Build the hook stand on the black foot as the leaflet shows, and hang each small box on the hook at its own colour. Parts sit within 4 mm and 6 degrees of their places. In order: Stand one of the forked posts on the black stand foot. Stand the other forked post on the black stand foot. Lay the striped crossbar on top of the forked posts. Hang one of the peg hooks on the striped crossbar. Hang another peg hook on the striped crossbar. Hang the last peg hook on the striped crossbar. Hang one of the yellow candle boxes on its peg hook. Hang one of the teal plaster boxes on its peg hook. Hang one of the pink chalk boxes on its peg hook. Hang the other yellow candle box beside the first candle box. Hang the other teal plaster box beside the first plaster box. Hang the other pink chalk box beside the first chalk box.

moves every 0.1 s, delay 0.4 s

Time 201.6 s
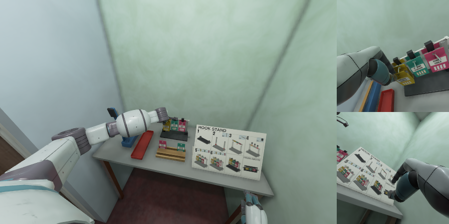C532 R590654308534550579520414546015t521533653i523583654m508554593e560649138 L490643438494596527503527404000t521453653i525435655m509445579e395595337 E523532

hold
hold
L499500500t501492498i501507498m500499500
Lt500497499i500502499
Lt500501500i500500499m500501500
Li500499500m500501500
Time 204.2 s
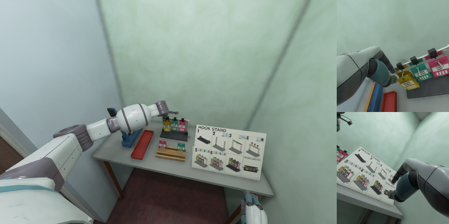C532 R590654308534550579520414546015t521533653i523583654m508554593e560649138 L491636440494597523503523403000t521457653i524427655m509446593e397592340 E523532

hold
hold
hold
hold
hold
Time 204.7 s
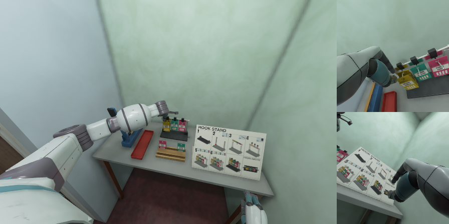C532 R590654308534550579520414546015t521533653i523583654m508554593e560649138 L491636440494597523503523403000t521457653i524427655m509446593e397592340 E523532

L504499493t500503500i500497500e499497501
L510499485t500506500i499494500
L517499474t500508500i499492500
L523502465500501499500
L526506460
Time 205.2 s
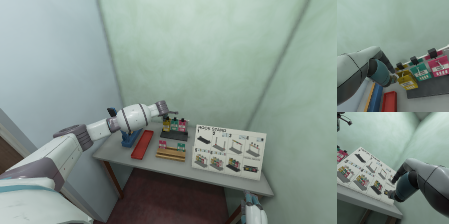C532 R590654308534550579520414546015t521533653i523583654m508554593e560649138 L491636440494597523503523403001t521457653i524427655m509446593e397592340 E523532

L526513459500500499500e507512498
L526519460e509514498
L525520462500500500500e511516497
L524522464500501500500e512517497
L522521467500501499500e511517496
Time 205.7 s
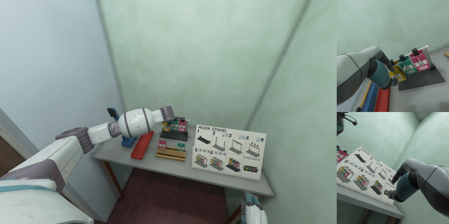C532 R590654308534550580520414546015t521533653i523583654m508554593e560649138 L502637423496597524502524403013t521465653i523418655m509446593e398595339 E523532

L519523471500500499500e511517496
L516521475
L512517482
L508512488
L504506494
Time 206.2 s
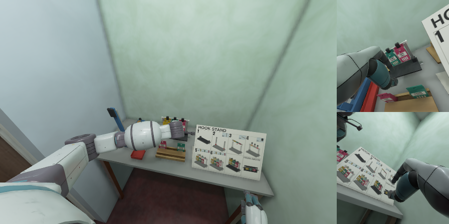C532 R590654308534550579520414546015t521533653i523583654m508554593e560649137 L514648403498597525502525403013t521465653i523418655m509446593e403604337 E523532

hold
hold
L500500500
hold
hold
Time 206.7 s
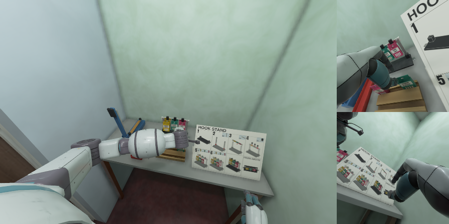C532 R590654308534550579520414546015t521533653i523583654m508554593e560649137 L519654396498597525502525403013t521465653i523418655m509446593e407609335 E523532

L501505499t500496500i500503500
L501510498t500495500i500505500
L501513499t500495500
L500511500t500496500i501505500
L500508500t500496500i501505500
L500505500i501505500
Lt500496500i500505500
Lt500496500i500505500
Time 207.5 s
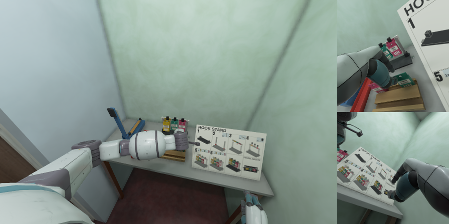C532 R590654308534550579520414546015t521533653i523583654m508554593e560649137 L520658396498597525502525403007t521461653i523422655m509446593e408611334 E523532

Lt500496500i501505500
Lt500496500i501505500
Lt500496500
Lt499500500i500502500
L500499500t500497499i500505498m500500499
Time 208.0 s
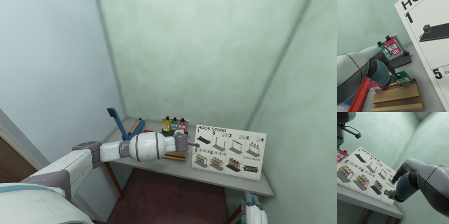C532 R590654308534550579520414546015t521533653i523583654m508554593e560649137 L520660396498597525502525403000t522455653i524430655m509446593e408612334 E523532

L500491500t501493497i501510496m500501496
L500480500t502490496i502510496e499490506
L500467503501500500500t501490497m500500496e499485509
L499460508t501490497m500500496e499484509
L496468523501501500500i501509497m500500496e498485508
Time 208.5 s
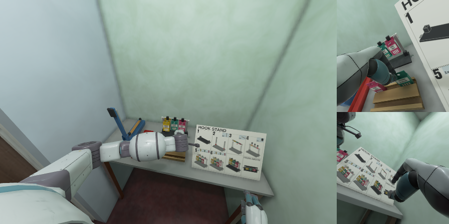C532 R590654308534550579520414546015t521533653i523583654m508554593e560649137 L520660396498597525502525403000t521453653i525434656m509446593e408612334 E523532

L492480541503501499500m500500496e496486507
L483493549504500499500e490488503
L475497549504500499500m500500496e484489499
L473499545504501499500e483490497
L477501539504501498500m500500497e486493498
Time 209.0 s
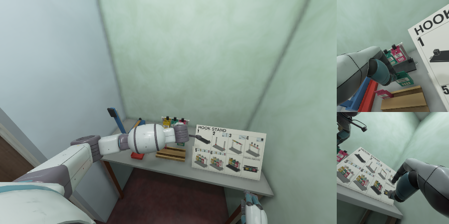C532 R590654309534550580520413546015t521533653i523583654m508554593e560649138 L519645401498596527502527404000t521452653i525435655m509446586e407605338 E523532

L485501530m500499498
L493501521
L498500512m500498498
L499501504501500500500
hold
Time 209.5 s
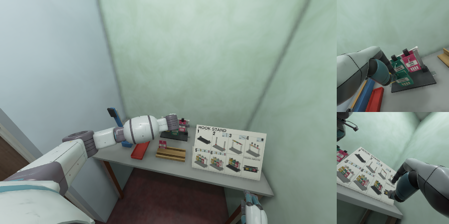C532 R590654308534550579520414546015t521533653i523583654m508554593e561649137 L508643425500595532502532405000t521452653i525435655m509446581e401600338 E523532

L500500500
hold
L500500501
hold
hold
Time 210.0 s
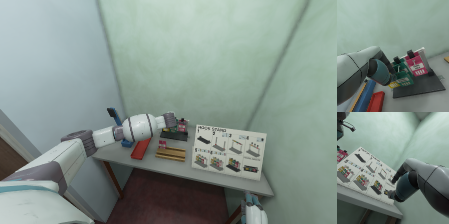C532 R590654308534550579520414546015t521533653i523583654m508554593e560649137 L506643431500594533502533406000t521452653i525435655m509444578e401599338 E523532

L501500502498500500500
L501500506496500499500
L502500510495500499500
L503500511496501499500
L503500510496500500500
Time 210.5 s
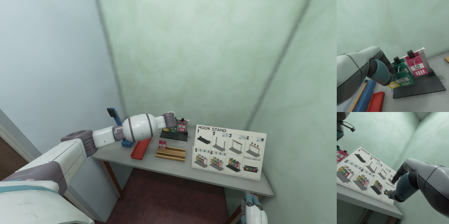C532 R590654308534550579520414546015t521533653i523583654m508554593e560649137 L506643431500594534502534406000t521452653i525435655m509444578e401599338 E523532

L501500508497500500500
L501500504498500500500
hold
hold
hold
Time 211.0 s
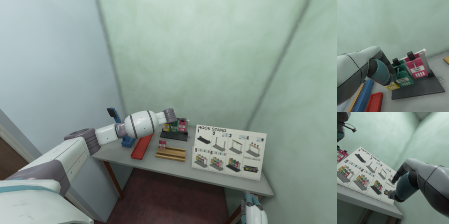C532 R590654308534550579520414546015t521533653i523583654m508554593e560649137 L507643435501597526502526404000t521452653i525435655m509444578e404598340 E523532

L499501500t501495499i501505499
Lt499500500i500501500
Lt500501500i500499500
hold
L499499500t501500499i500499499
L500498500t501501500i500499500
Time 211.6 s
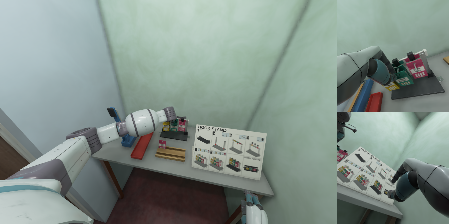C532 R590654308534550579520414546015t521533653i523583654m508554593e560649137 L507643436501597524502524403000t521452653i525434655m509444578e405598341 E523532

L500495500t500504500i499496500
L500492500t500504500i499496500
L500489500i499495500m500500502e499492503
L500487500t500501500m500502508
L500487500t500499500m500501505
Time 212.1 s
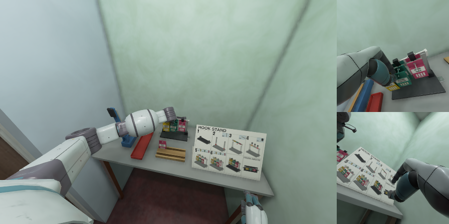C532 R590654308534550579520414546015t521533653i523583654m508554593e560649137 L507643436501597525502525403000t521454653i525433655m509444578e405598341 E523532

L500492500m500501508
L500495500m500500506
L500497501m500500507
Lt500500501
hold
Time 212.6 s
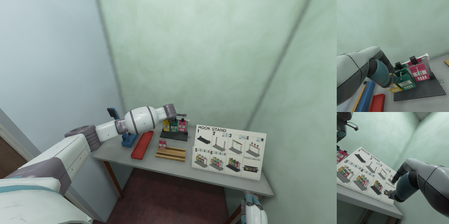C532 R590654308534550579520414546015t521533653i523583654m508554593e560649138 L507637436501597525502525403001t521458653i524427655m509446584e405595342 E523532

hold
hold
hold
hold
hold
